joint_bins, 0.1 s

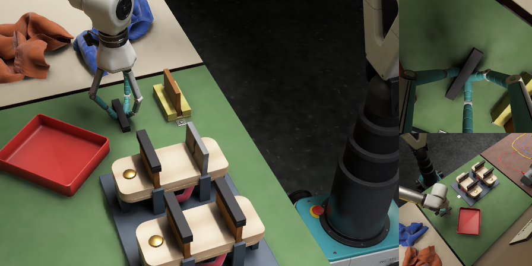R joints 109 29 -121 79 -73 69 37, 610 -114 12, -1 0 -100, -99 -12 1, 9, tips 0 -16 198, 3 8 196, -4 8 196. Torso joints 289. Camera 698 919 922, -18 -70 -69, -97 25 1

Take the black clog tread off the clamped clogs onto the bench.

128 128 128 128 128 128 128 1 128 98 142 154 147 148 102 147 148 128
